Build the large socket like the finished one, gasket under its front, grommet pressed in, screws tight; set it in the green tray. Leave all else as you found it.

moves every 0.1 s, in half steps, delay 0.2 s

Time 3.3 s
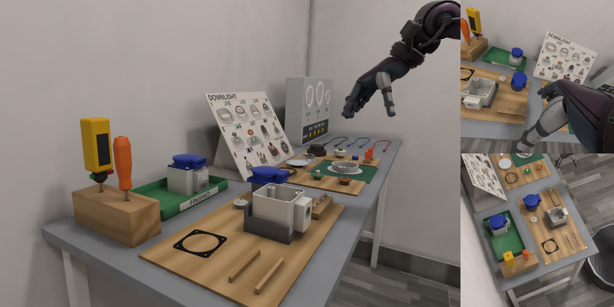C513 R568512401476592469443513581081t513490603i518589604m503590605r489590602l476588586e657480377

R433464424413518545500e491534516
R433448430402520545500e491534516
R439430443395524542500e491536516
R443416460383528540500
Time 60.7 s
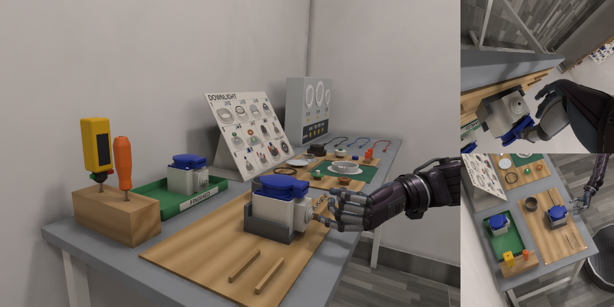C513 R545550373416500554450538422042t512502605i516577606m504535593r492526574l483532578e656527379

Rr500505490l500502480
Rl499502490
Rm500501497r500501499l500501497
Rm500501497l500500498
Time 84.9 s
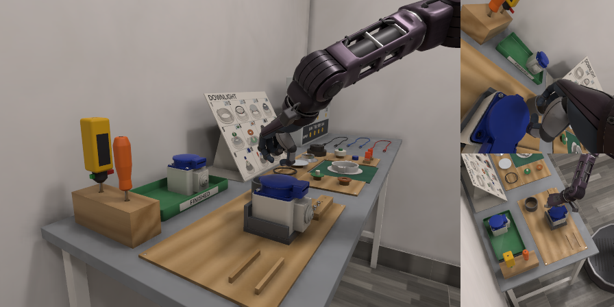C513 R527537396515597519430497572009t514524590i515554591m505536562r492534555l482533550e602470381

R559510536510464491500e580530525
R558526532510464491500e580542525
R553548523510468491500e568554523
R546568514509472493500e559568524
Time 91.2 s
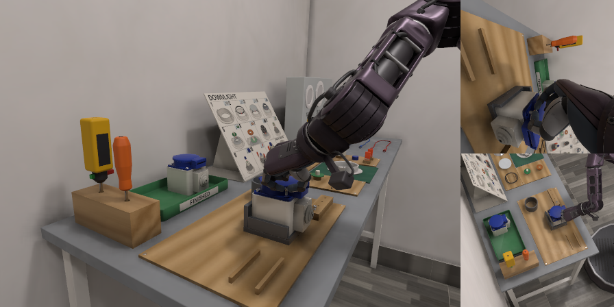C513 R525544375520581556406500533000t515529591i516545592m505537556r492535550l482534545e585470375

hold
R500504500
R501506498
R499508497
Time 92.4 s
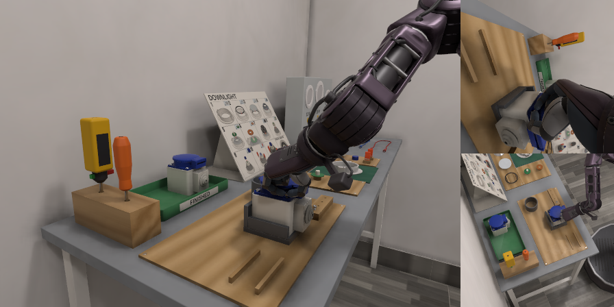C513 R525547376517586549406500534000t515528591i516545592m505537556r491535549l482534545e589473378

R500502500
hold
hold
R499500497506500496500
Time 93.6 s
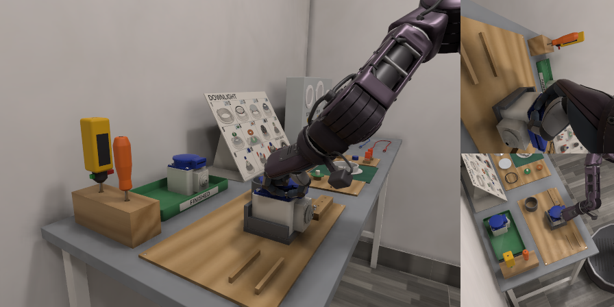C513 R525547376518586548406500534000t515528591i516545592m505537556r491535549l482534545e588472377

R501500503490500504500
R503502503
R501502503496500500500
hold
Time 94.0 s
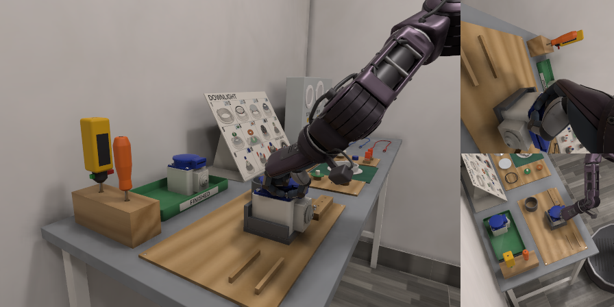C513 R525548376515589543406499534000t515528591i516545592m505537556r491535549l482534545e591473379

hold
hold
Rt500502499i501498499
Rt499500500i500499500
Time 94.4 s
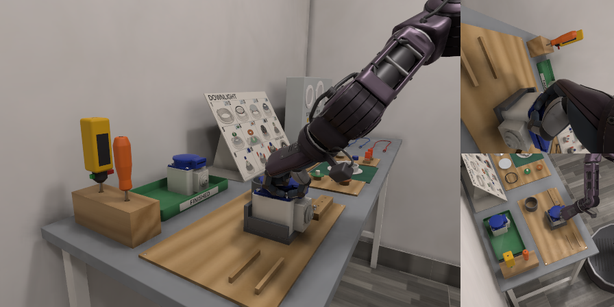C513 R525548376515589543406500534000t515528591i516545592m505537556r491535549l482534545e591473379

Rt500498500i500502500
Rt500495500i499505500
Rt500493500i499510500m500500502r500500501l500500501
Rt500497500m500499504l500499503
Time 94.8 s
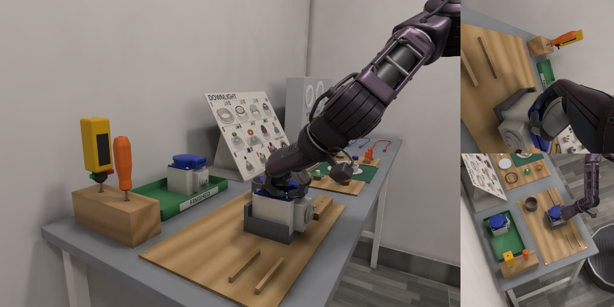C513 R525548376515589543406500534003t514527591i516547592m505537556r491535549l482534545e591473379

Ri499505500m500499505r500500502l500499503
Rm500499505l501499503
Rm500500505r500500502
Rm500501504
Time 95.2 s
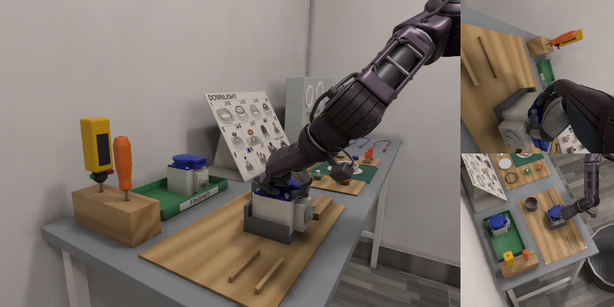C513 R525547376515589543406500534010t514523591i515555592m505535560r491535551l482533548e591473379

Rm500502504r500500502l500500501
hold
hold
R497488497t500501500i500499500m499501500r500499502
R496472494
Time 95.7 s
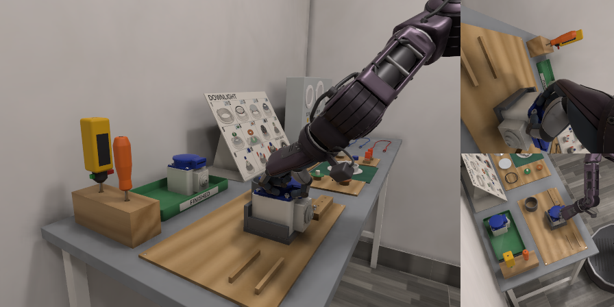C513 R525547376515589543406500534010t514523591i514556592m506536563r491535554l482532550e591473379

R498452495496500500500m500500499
R504442501490500504500m500500499
R515458517479500509500
R526480532470502512500
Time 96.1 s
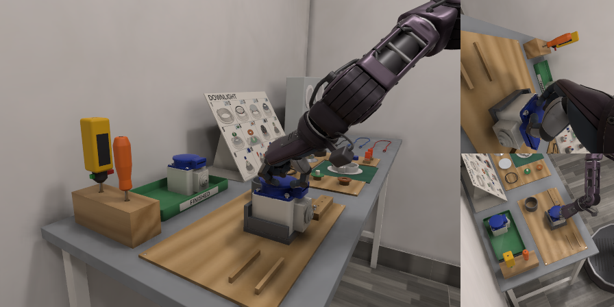C513 R525540376514591540406500534009t514524591i515555592m505537563r491534555l482532550e595469379

R531496540463502511500e588524533
R533498541461500512500e587526526
R533498541463500513500
R533498541463500513500
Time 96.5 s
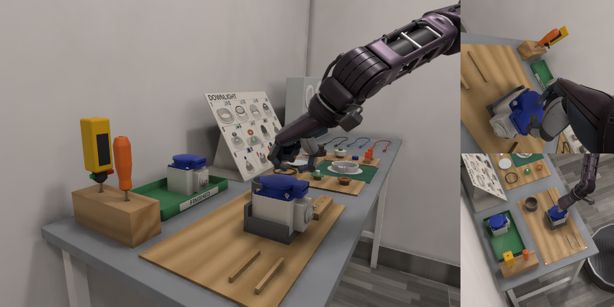C513 R531537383507598518406500535009t515524591i515555592m505537563r491534555l482532550e612473384

R531498540463502513500
R531498540462502515500
R531498540462500515500
R533502541464500514500
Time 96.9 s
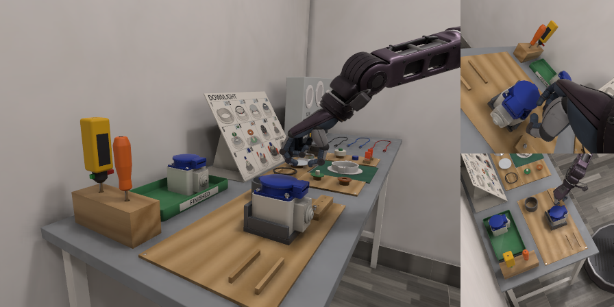C513 R537537390497600491406500535009t515524591i515555592m505537563r491534555l482532550e626481387

R531514540463500513500
R530532538463500513500
R525558534464500514500
R521578530470502512500e512572507
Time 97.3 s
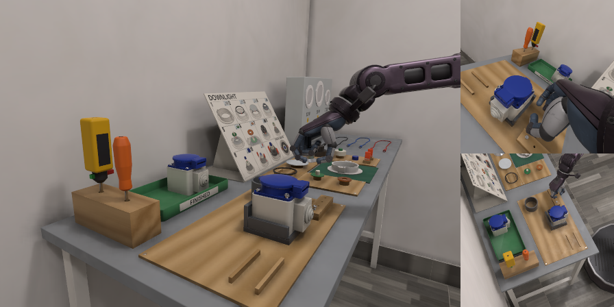C513 R543540398487593466406500535009t515524591i515555592m505537563r491534555l482532550e635493389

R516584524475502509500e502564505
R512580518479500509500
R507566509487500506500
R503550503493500502500
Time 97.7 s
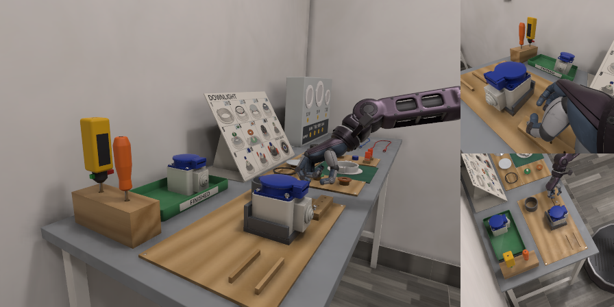C513 R547555403480584449407500536009t515524591i515555592m505537563r491534555l482532550e636506390

R500526500
R499510497500500500500
hold
hold
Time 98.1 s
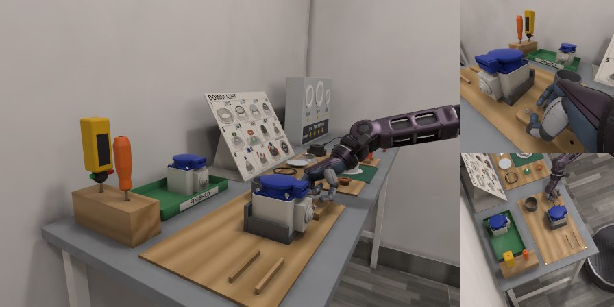C513 R547562403480582446407500536009t515524591i515555592m505537563r491534555l482532550e635511390

hold
R498500493
R496504488
R493506484
R493506484
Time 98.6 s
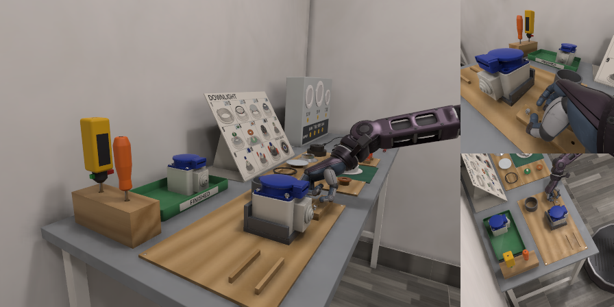C513 R547562402479582446407500536009t515524591i515555592m505537563r491534555l482532550e636511390

R493504484
R494504487
R496502490
hold
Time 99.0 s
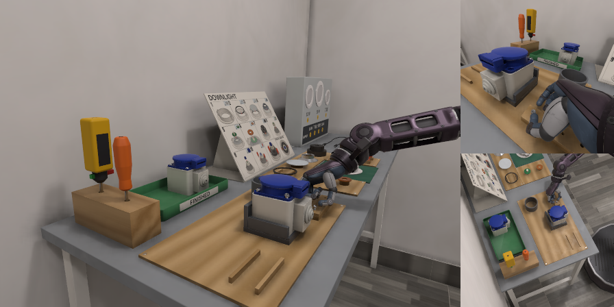C513 R545563400479582447407500536009t515524591i515555592m505537563r491534555l482532550e635511390

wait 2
R501500498t500504500i501495500
hold
Ri500494500
Rt500502500i500494500
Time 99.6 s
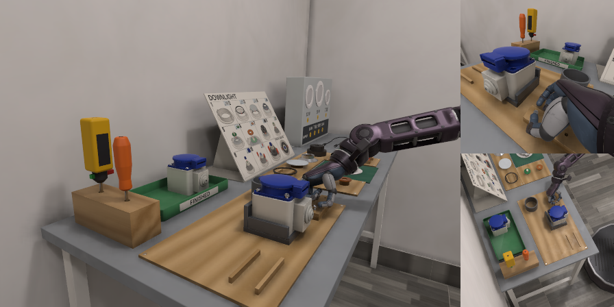C513 R545564399480582446407500536006t514526591i515552592m505537563r491534555l482532550e635511390

Ri500494500
Rt500503499i501494499
Rt500500499i500498499
Rt501502498i501497498m500500498r500500498l500501498
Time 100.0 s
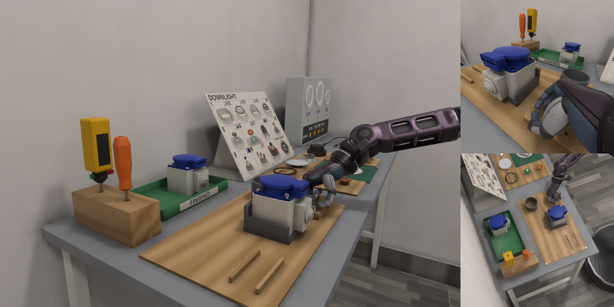C513 R545564399480582446407500536000t515528591i515546593m505537562r491534555l482532550e635511390

Rm500500497l501500498
R499500497t500504498i501496498r500500498l501500498
Rm500500497r500500498l501500498
Rr500500498
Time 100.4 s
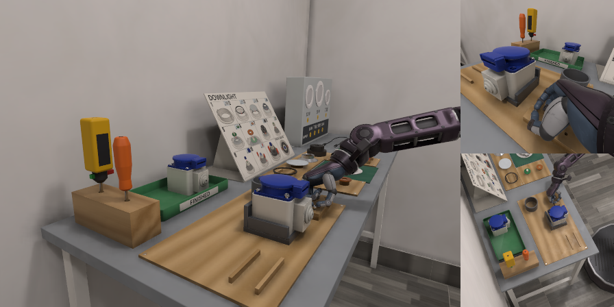C513 R545564400480582446407500536000t515528590i516545592m505537560r491534554l482533548e635511390

Rt500504499m500500497r500500498l500500498
hold
hold
R499490497r500501499l500501499
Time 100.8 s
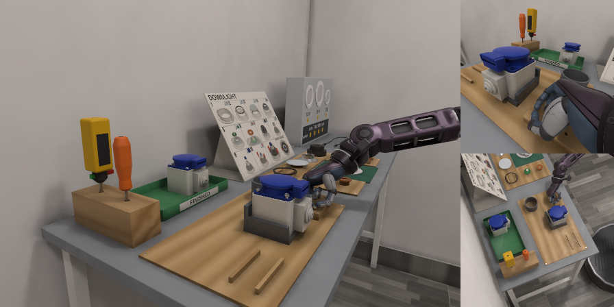C513 R545564400480582446407500536000t515529590i516545592m505537557r492534551l482533546e635511390

R499478497
R497464497497504503500
R498454495494510504500e516474498
R497436492491520507500
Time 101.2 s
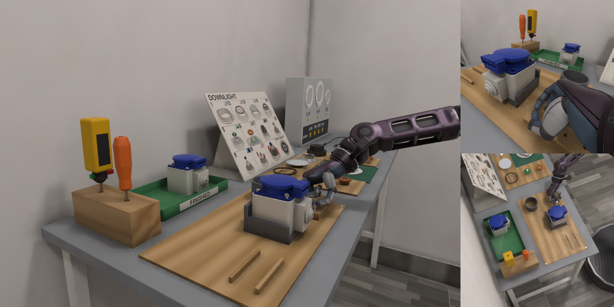C513 R545561399479582446407500536000t515529591i516545592m505537556r492535550l482534545e636510390

R494422489488526508500
R490424483485530511500
R487440480483532510500
R482466474483534510500
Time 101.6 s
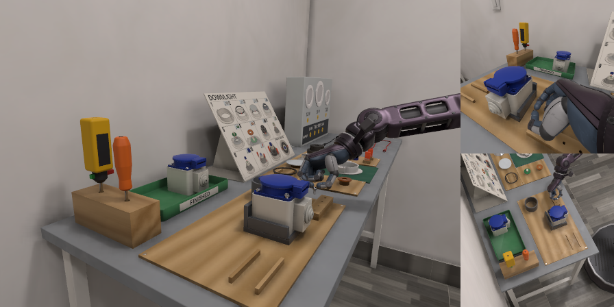C513 R544548398468577445413498549000t515529591i516545592m505537556r492535550l482534545e641503389

R478486468485532511500
R477500465486528509500
R478506470488524508500
R475510477491516505500
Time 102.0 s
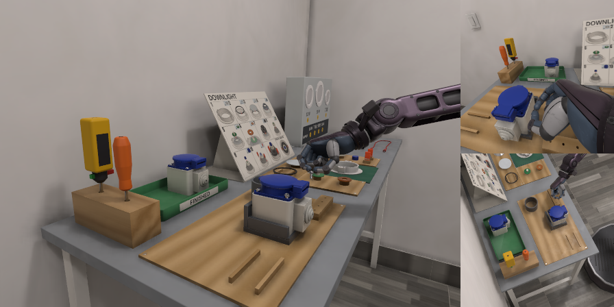C513 R540542393450568446426499567000t515529591i516545592m505537556r492535550l482534545e642495388

R474512483
R484512491
R494506498500502500500
hold
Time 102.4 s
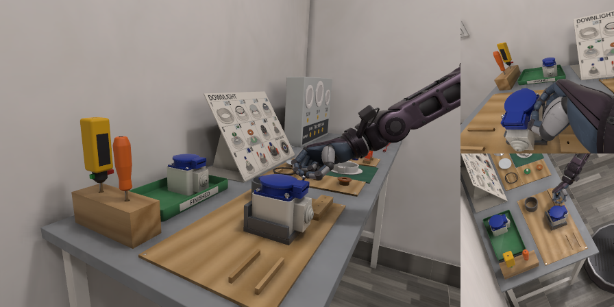C513 R535544389443563448432500574000t515529591i516545592m505537556r492535550l482534545e632482387

hold
hold
R496502499
R496504499
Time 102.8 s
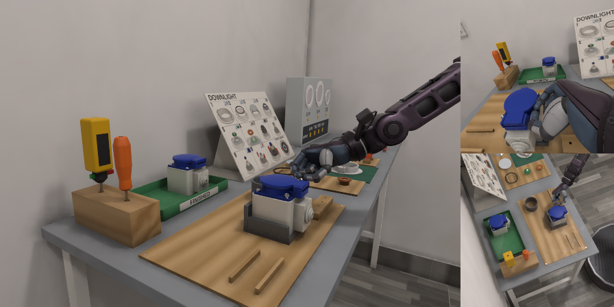C513 R535545389442563448433500574000t515529591i516545592m505537556r492535550l482534545e631481387

R496506499
R497506497
R499506497
R499506497e511518504
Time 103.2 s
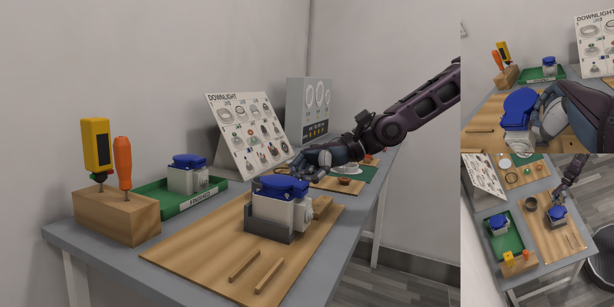C513 R534546390442563448433500574000t515529591i516545592m505537556r492535550l482534545e630482387

R499506497501500496500e501508503
R497504497505500493500e488486497
R495502496510500491500e481474494
R498504495513500488500t501504498i500496498r500500499e483478493
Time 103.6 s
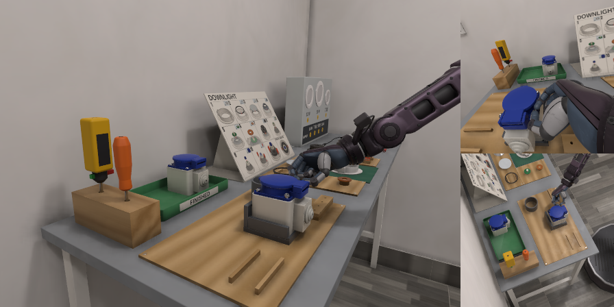C513 R534547390443564448433500574000t515529591i516545592m505537556r492535550l482534545e629482388

R498504495512500485500e487482495
R497504497509498488500
hold
Rt500503499
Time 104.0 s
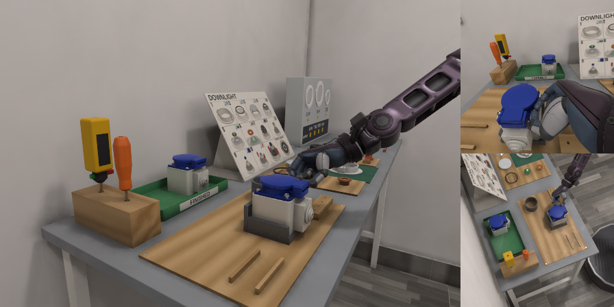C513 R534548389449572454433500574000t515529591i516545592m505537556r492535550l482534545e626478387

Rt499502500
hold
Rr500500501l500500501
Rm500500501
Rt499499500i500503500m500500502r500500502l500500501
Rt499495501i499509501m500499503l500500501
Rt499493501i499511501m500499504r500500502l500500501
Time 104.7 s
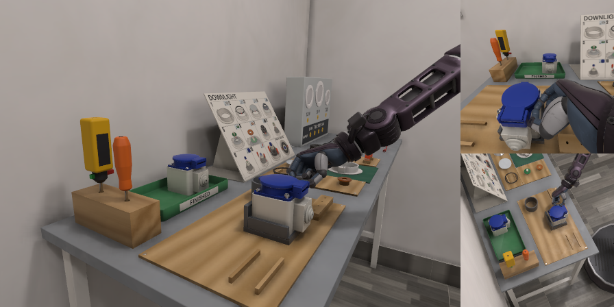C513 R534548389450573454432500574000t516532590i516542591m505536556r492535550l482534546e625478387

Rt498493501l500500501
Rt498494501i499505500m500500502r500500502l500500501
Rm500501502l500500501
Rt500499500r500500502l500500501
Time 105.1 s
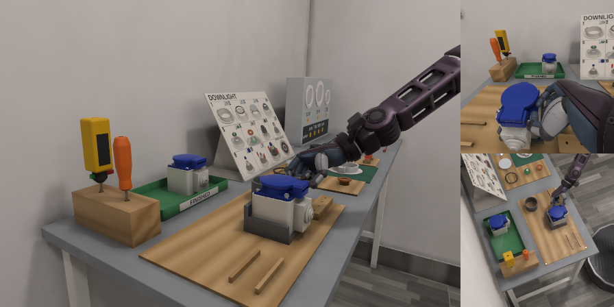C513 R534548389450573454432500574007t515525590i515553592m505535561r492535552l482534547e625478387

Rt501501500l500500501
Rr500499502l501499502
Rt500501500l501499502
hold
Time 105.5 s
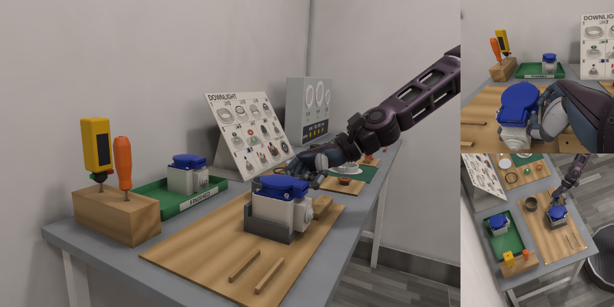C513 R534548389450573454432500574009t515524591i515555591m505536562r492534555l481534548e625478387

hold
hold
hold
hold
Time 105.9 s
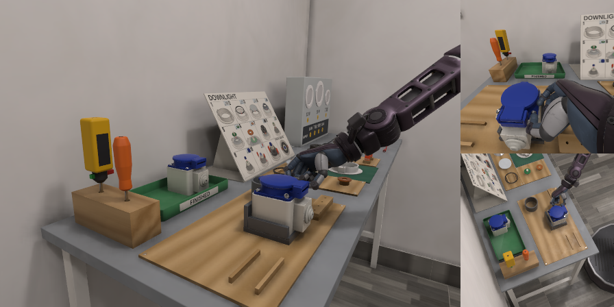C513 R534548389450573454432500574009t514524591i515555591m505536562r492534556l482533550e625478387

hold
hold
hold
hold
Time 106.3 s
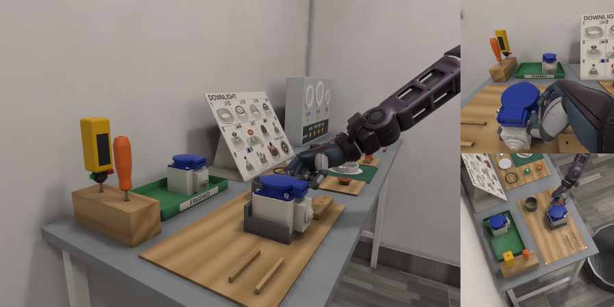C513 R534548389450573454432500574009t514524591i515555591m505536562r492534556l482533550e625478387

hold
R504486506
R506474513502498501500
R500468515504496500500
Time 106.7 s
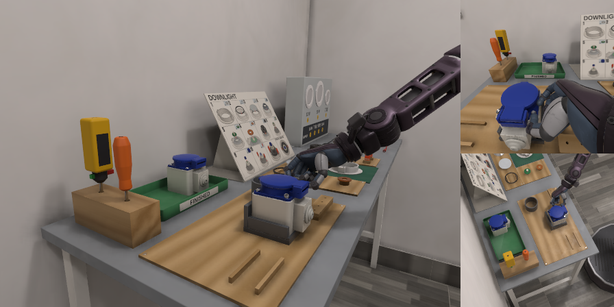C513 R534548389450573454432500574009t514524591i515555591m505536562r492534556l482533550e626478387

R493470508505492498500
R488470502509492495500
R483468500512490492500e483472489
R469466496520484487500e467470487
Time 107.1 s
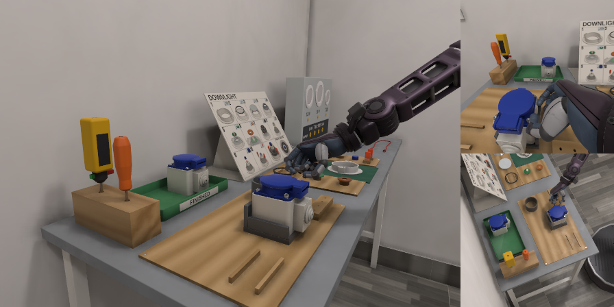C513 R534542392452575454430499571009t514524591i515555591m505536562r492534556l482533550e626474385

R454466492526480482500e453472488
R445464487528476483500e447478488
R446464485528476483500e452490492
R446464485528474483500e454500497
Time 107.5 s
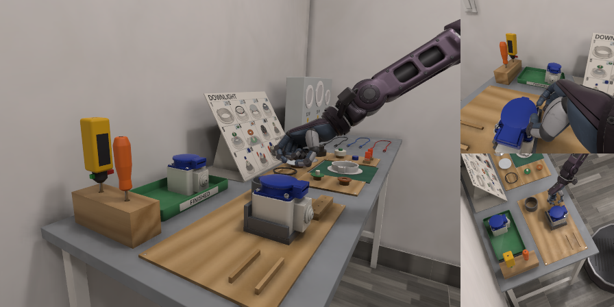C513 R527536392465585461422497562009t514524591i515555591m505536562r492534556l482533550e618469382

R447464488528474483500e451504498
R447466488528476483500e447500494
R449468486526478484500e445496487
R456472487520480487500e450494485
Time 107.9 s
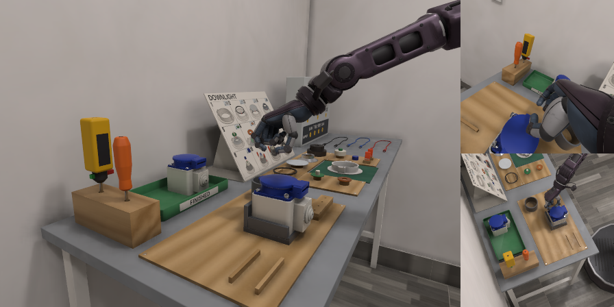C513 R517529390482595473412496547009t514524591i515555591m505536562r492534556l482533550e608468382

R470480490514484491500
R483488493
R495496496
hold
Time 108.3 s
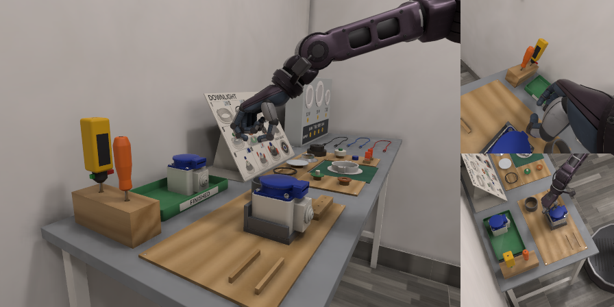C513 R510525389493598484406499535009t514524591i515555591m505536562r492534556l482533550e600468379

hold
R501498498502500501500
R499492497e500492500
R499480497e500480500
R500462496e500464500
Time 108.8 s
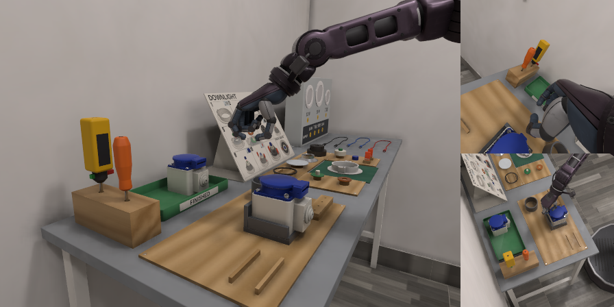C513 R510525389492599485406498535009t514524591i515555591m505536562r492534556l482533550e600467379

R500450496e501454498
R500442496e503452499
R499448497e500454500
R501452498e500454500
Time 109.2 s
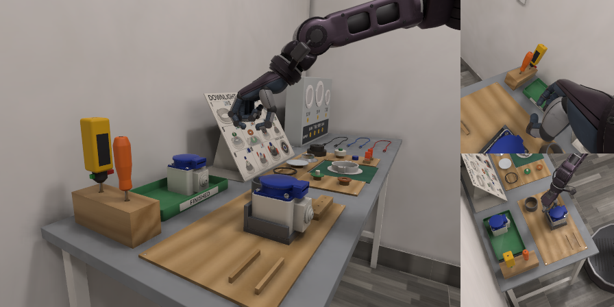C513 R510517389492599485406498535009t514524591i515555591m505536562r492534556l482533550e600459379

R499456497e500456500
R499456497e500456500
R499456497e500456500
R499460497e499456502
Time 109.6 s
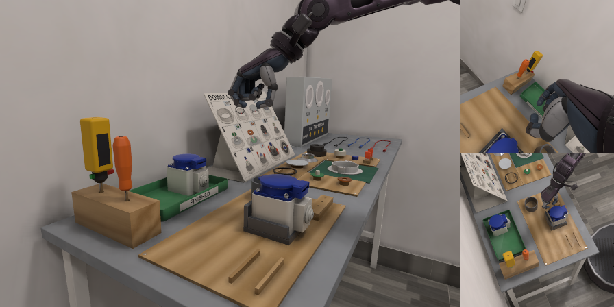C513 R510507389492599485406498535009t514524591i515555591m505536562r492534556l482533550e600450379

R500474496e497466501
hold
hold
hold
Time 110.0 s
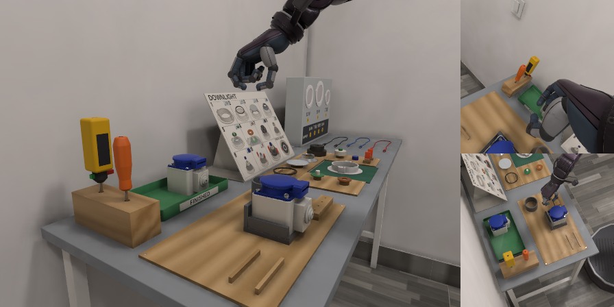C513 R510501389492599485406498535009t514524591i515555591m505536562r492534556l482533550e600443379

hold
hold
R501498498
R503498499 B500500501
R506498502500502500500 B500501503
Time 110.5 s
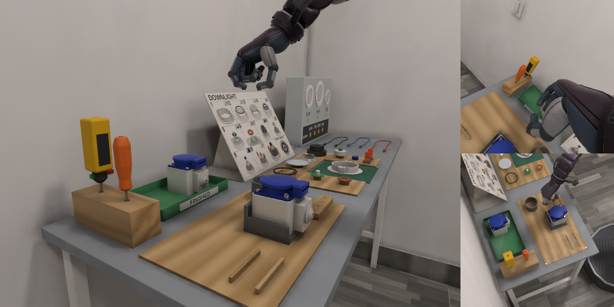C513 R510501389492599485406498535009t514524591i515555591m505536562r492534556l482533550e600444379

R507498503 B500501504
R509498504500502500500 B501501505
R515498506500502500500 B501501507
R518500509500504500500 B501502508
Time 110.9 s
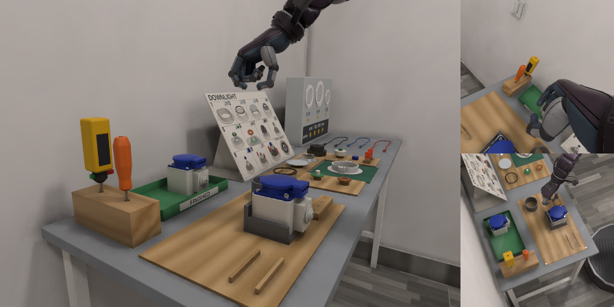C513 R510501389492598485406498535009t514524591i515555591m505536562r492534556l482533550e600444380

R520500510500504500500 B501503509
R522498511501506498500 B501503511
R525498512501506498500 B501503512
R530498516500506500500 B501503513
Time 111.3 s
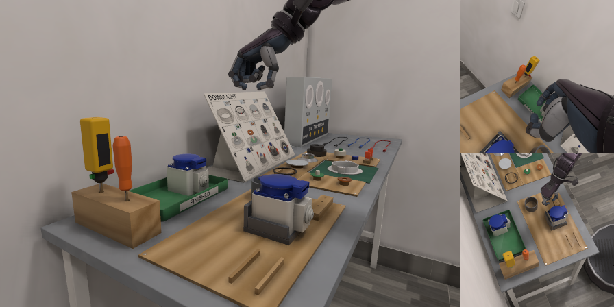C513 R510501389492598484406498535009t514524591i515555591m505536562r492534556l482533550e600443380

R534498518500506500500 B501503514
R533498520500506500500e532492502 B502503515
R536500518500506500500 B502504516
R537500521500508500500 B502505518
